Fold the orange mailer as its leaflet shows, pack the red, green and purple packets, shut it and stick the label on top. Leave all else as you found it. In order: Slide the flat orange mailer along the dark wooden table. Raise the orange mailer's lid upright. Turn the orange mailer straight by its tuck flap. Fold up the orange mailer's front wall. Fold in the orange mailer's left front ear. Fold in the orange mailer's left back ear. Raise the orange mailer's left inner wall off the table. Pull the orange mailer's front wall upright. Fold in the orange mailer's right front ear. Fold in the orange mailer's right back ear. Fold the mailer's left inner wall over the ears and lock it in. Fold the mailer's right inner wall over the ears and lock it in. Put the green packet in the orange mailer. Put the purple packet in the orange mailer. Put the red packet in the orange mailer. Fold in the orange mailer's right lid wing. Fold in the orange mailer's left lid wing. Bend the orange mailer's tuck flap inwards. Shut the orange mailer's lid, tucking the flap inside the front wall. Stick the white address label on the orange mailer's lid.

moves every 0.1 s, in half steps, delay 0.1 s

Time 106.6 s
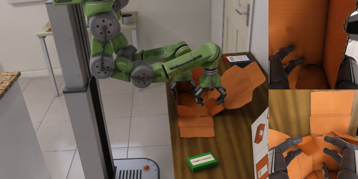C529 R566690544501600501401501512065t519460642i518542643m482541643r482451643e491642535 L543711596501600499401501511087t518543646i518439644m482462641r482543645e473659627

R493484496499532502500r500503504
R494494499499536502500
R495494501499536502500r500502501
R496496500500536500500t500499499
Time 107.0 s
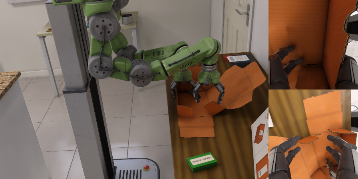C529 R565687543500600500405500532076t519455647i518546646m482546646r482453647e490642535 L543711596501600499401501511087t518543646i518439644m482462641r482543645e473659627

R493496500500536500500t500499500
R493496500500536500500
R493496500500536500500
R491498499501536503500
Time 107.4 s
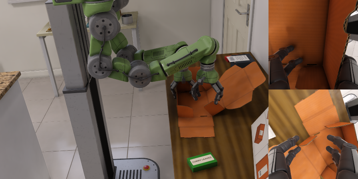C529 R563686543501600500419501558077t519454647i518546646m482546646r482453647e489643535 L543711596501600499401501511087t518543646i518439644m482462641r482543645e473659627

R491498499501538503500
R493498500500538500500
R492500502500536500500
R490500501500536500500
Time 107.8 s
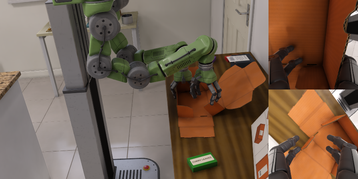C529 R560685543501600500437500577077t519454647i518546647m482546646r482453647e487644534 L543711596501600499401501511087t518543646i518439644m482462641r482543645e473659627

R490498501500536500500
R490500501499536502500
R490500501501536503500e490498501
R487500502502536501500e485492498 Le508500495
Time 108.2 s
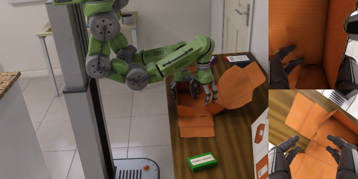C529 R558685543500600500456500590077t519454647i518546647m482546646r482453647e486645534 L543711596501600499401501511087t518543646i518439644m482462641r482543645e473659627

R487500502500536500500e486496501
R487502502500536500500e487500502
R489500503500538500500e487496499 Le509504496
R487500502500538500500e487498499
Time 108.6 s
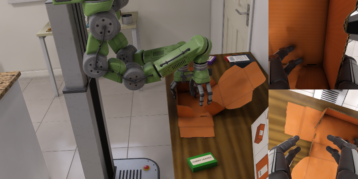C529 R555684544501600500484500599077t519454647i518546647m482546646r482453647e482644534 L543711596501600499401501511087t518543646i518439644m482462641r482543645e473659627

R486502503499536502500e488502500
R487500502500536500500e485498498 Le509504496
R489500503502528501500e488496500
R495502501502514501500e495498501
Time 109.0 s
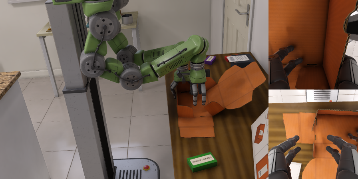C529 R552684544500600500509500600077t519454647i518546647m482546646r482453647e479644534 L543711596501600499401501511087t518543646i518439644m482462641r482543645e473660627

hold
hold
R533516497
R556532492
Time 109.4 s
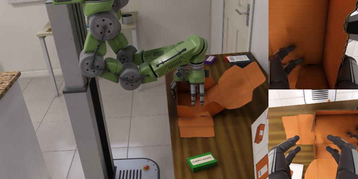C529 R553685544500600500510500599077t519454647i518546647m482546646r482453647e481645534 L543711596501600499401501511087t518542646i518439644m482462641r482543645e473660627

R554542493
R533542497500502500500
R514544499
R504540500
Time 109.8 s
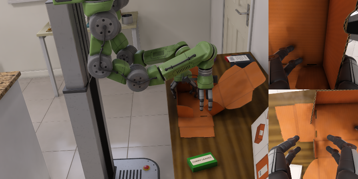C529 R561694543500600500511500599077t519454647i518546647m482546646r482453647e487648534 L543711596501600499401501511087t518543646i518440644m482462641r482543645e473660627

R500528500
hold
hold
hold
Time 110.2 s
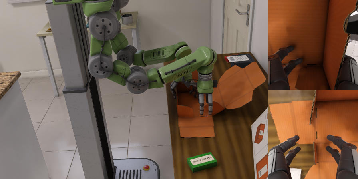C529 R560697543500600500511500599077t519454647i518546647m482546646r482453647e486650534 L543711596501600499401501511087t518543646i518439644m482462641r482543645e473660627

Rm500484500r500518500
Rm500487502r500513502
Rm500480498r500520498
Rm500480496r500520496
Rm500480495r500520495
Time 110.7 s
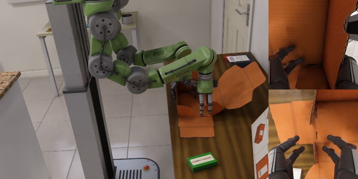C529 R560697543500600500511500599077t519454647i518546647m482529646r482471647e486650534 L543711596501600499401501511087t518543646i518439644m482462641r482543645e473660627

Rm500481494r500519494
Rm500482492r500518492
Rm500483491r500517491
Rm500484490r500517490
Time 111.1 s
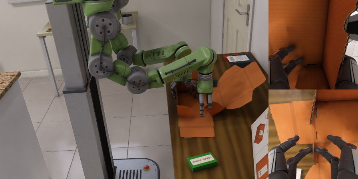C529 R560697543500600500511500599077t519454647i518546647m482509640r482492641e486650534 L543711596501600499401501511087t518543646i518439644m482462641r482543645e473660627

Rm500484490r500516490
Rm500484490r500516490
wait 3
R503498499
hold
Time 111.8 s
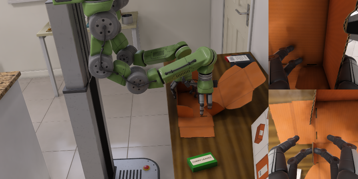C529 R560697543500600500511500599077t519454647i518546647m482507639r482493639e486650534 L543711596501600499401501511087t518543646i518439644m482462641r482543645e473660627

hold
R488506500
R474514500
R466520502
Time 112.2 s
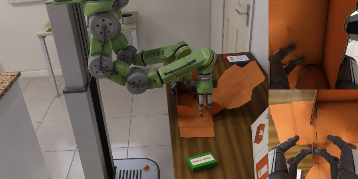C529 R558698543500600500511500599077t519454647i518546647m482507639r482493639e483651534 L543711596501600498401501511087t518543646i518439644m482462641r482543645e473660627

R469524505
R475524506
R479524508
R483526508
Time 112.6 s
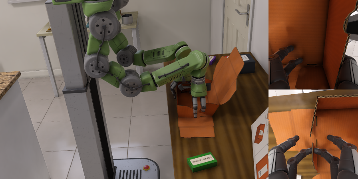C529 R552702544501600500511500599077t519454647i518546647m482507638r482493639e477653534 L543711596501600499401501511087t518543646i518439644m482462641r482543645e473660627

R488526512
R492524514
R495524516
R500518512
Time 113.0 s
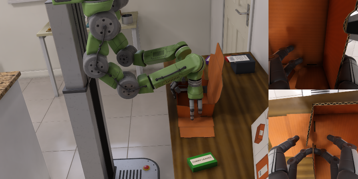C529 R550706547501600500511500599077t519454647i518546647m482506638r482493639e475655534 L543711596501600499401501511087t518542646i518439644m482462641r482543645e473660627

hold
R504504500
hold
Rt500510500i500491500
Rt500525501i500485501
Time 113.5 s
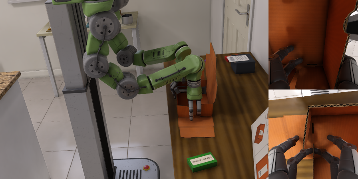C529 R549707548501600500511500599073t519456647i518545647m482506638r482493639e475655534 L543711596501600499401501511087t518542646i518439644m482462641r482543645e473660627

Rt500528498i500480498
Rt500535489i500480497
Rt500533485i500480496
Rt500528485i500481494
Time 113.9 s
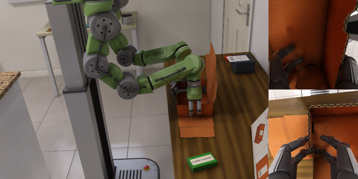C529 R549707548501600500511500599009t519497639i518521644m482506638r482493639e475655534 L543711596501600499401501511087t518542646i518439644m482462641r482543645e473660627

Rt500523487i500482493
Rt500520488i500482492
Rt500519489
Rt500520488
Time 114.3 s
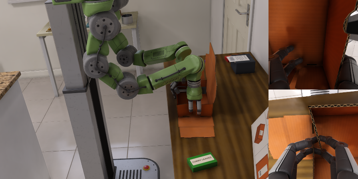C529 R549707548501600500511500599000t518508636i518522644m482506638r482493639e475655534 L543711596501600499401501511087t518542646i518439644m482462641r482542645e473660627

hold
hold
hold
hold
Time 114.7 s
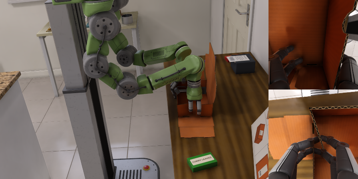C529 R549707547500600501511499599000t518511637i518524645m482506638r482493639e475655534 L543711596501600499401501511087t518542646i518439644m482462641r482542645e473660627

L486512503t500499500i500508503m500502499r500496499
L477494503t500493499i500517503m500510497r500488498
L473470502t500487498i500527503m500516496r500482497
L473448502i500526502m500514497r500484497
L475426503t500491496i500517500m500511495r500488495
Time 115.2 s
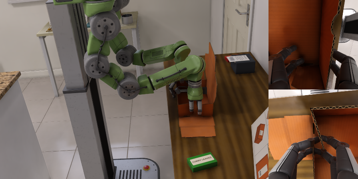C529 R550707548500600501511499599000t518512636i518525645m482506638r482493639e475655534 L539707597498600500401498511061t518533645i518456647m482473638r482529642e471658628

L477414503t500494495i500512499m500507494r500492494
L485408502500502500500t500509495i500497492m500490495r500513495
L498406503501506498500t500509494i500499485r500513494
L525416520501516494500i500499486r500510494
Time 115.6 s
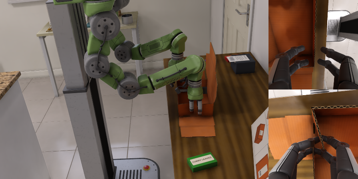C529 R550707548500600501511499599000t518512636i518525645m482506638r482493639e475655534 L536689597498600500401498512048t518532640i518467643m482476632r482526636e471649628

L550432540500524488500i500499493m500495499
L564454560498528487500t500499498i500500496
L565474575499528486500t500498496
L556492588499524486500t500495496i500503499m500503499r500497499
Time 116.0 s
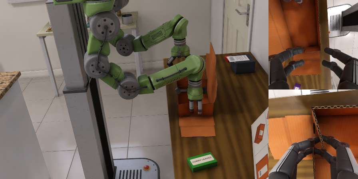C529 R550707548500600501511499599000t518512636i518525645m482506638r482493639e475655534 L546677606505600499404505528052t518535636i518467631m482468631r482532631e476644628

L547506599498520487500t500493498i500510497m500510497r500491497
L539514606497518489500t500499499i500500499m500499500r500501500
L533518607499518490500t500501499i500498501m500497501
L529524602500518488500t500502498i500495501
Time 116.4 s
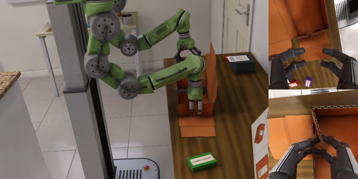C529 R550707548500600501511499599000t518512636i518525645m482506638r482493639e475655534 L556678627513599496410514542042t518530632i518472629m482472630r482528630e478647630

L523530593498518487500
L511540570498506485500i500499500m500499500
L502552546496492484500
L497568524493480484500
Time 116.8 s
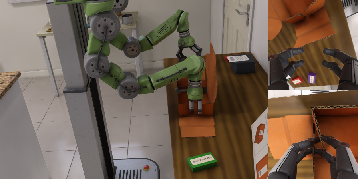C529 R550707548500600501511499599000t518512636i518525645m482506638r482493639e475655534 L561685644521597492416522549047t518532631i518468630m482468631r482532631e476653632

L495578509492476483500
L494582491494480487500
L494576480496488491500
L495548481499494495500
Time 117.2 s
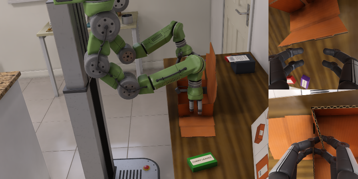C529 R550707548500600501511499599000t518512636i518525645m482506638r482493639e475655534 L560701645531595491412532535047t518532631i518468631m482468631r482532631e467659630

L496518491
hold
hold
Re502510501 L498502480e496514500
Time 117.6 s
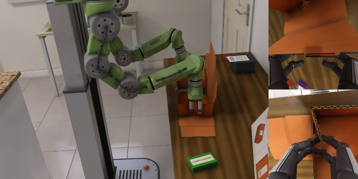C529 R550707548500600501511499599000t518512636i518525645m482506638r482493639e475655534 L560705643533594491412534534047t518532631i518468631m482468631r482532631e466660630

L498506461499500497500
L497504451
L498494454500500496500
L497486456501500494500
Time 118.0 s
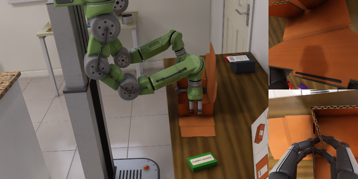C529 R550707548500600501511499599000t518512636i518525645m482506638r482493639e475656534 L560706636534593491413535533047t518532631i518468631m482468631r482532631e463662629

L495478459504500493500
L494476464505502491500
L494478468507504488500
L497482475507510481500
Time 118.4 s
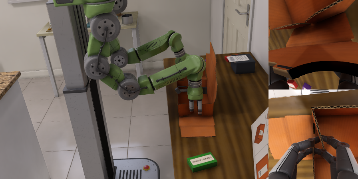C529 R550707548500600501511499599000t518512636i518525645m482506638r482493639e475656534 L560702629539592494414538534048t518532631i518468631m482468631r482532631e460662630

L499486483507516476500
L498488487509518473500
L497488489511516471500
L497484486512514470500
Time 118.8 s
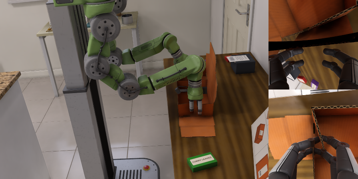C529 R550707548500600501511499599000t518512636i518525645m482506638r482493639e475656534 L560698625554584495426550546047t518532631i518468631m482468631r482532631e450661631

L497480482513512471500i500499500
L496476476514512469500
L494476471513512471500
L494482464512510477500
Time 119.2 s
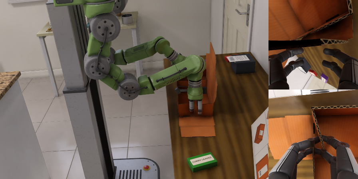C529 R550707548500600501511499599000t518512636i518525645m482506638r482493639e475656534 L560694621570572497442559557047t518532631i518468631m482468631r482532631e440660634

L495490459510510483500
L497496470506506490500
hold
hold
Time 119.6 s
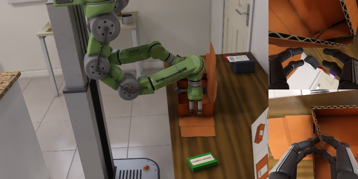C529 R550707548500600501511499599000t518512636i518525645m482506638r482493639e475656534 L559692614577564497451561563048t518532631i518468630m482468631r482532631e438659639

hold
hold
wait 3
R499510502 L500502493512510500500
R500518504 L499502486522518499500i500500501
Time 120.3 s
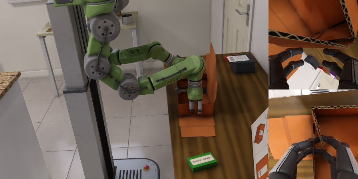C529 R550707548500600501511499599000t518512636i518525645m482506638r482493639e475656534 L559692614577564497452560563048t518532631i518468630m482468631r482532631e439659639

R501524505 L499504483527524498500
R502528504 L500506484529524499500
R503532502 L503508483529524499500
R503538502 L504510482529524499500i500501500
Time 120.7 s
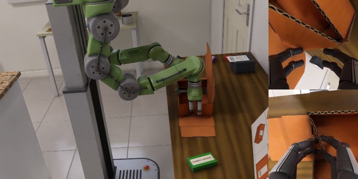C529 R550709549501600501511499599000t518513636i518526644m482506637r482493638e475657534 L559692611577564497464547581048t518532631i518467631m482468631r482532631e440660640

R503538502 L506512483531524500500
L507514485529524502500
L508514486528524501500i500501500
R504536498 L507514488528524501500
